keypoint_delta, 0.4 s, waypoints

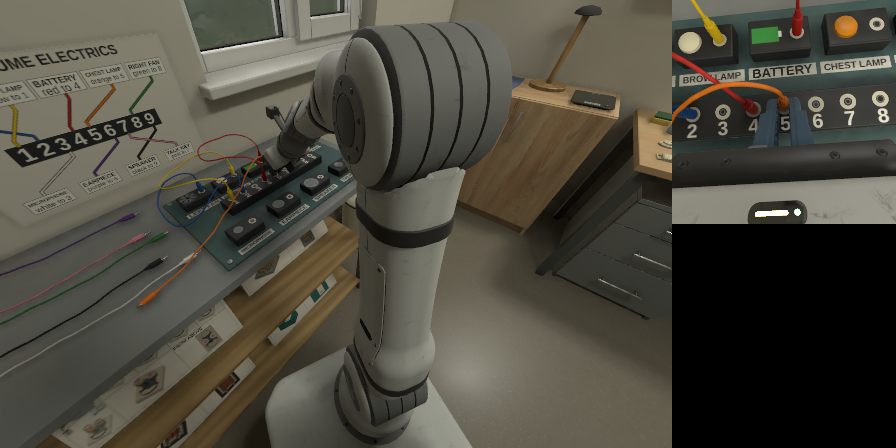R -171 387 595, -48 77 42, 65 -1 76, 10. Base. Camera 1244, 0 71 70, 100 0 0

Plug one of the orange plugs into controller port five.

R501499501485498485511499515 B500500500
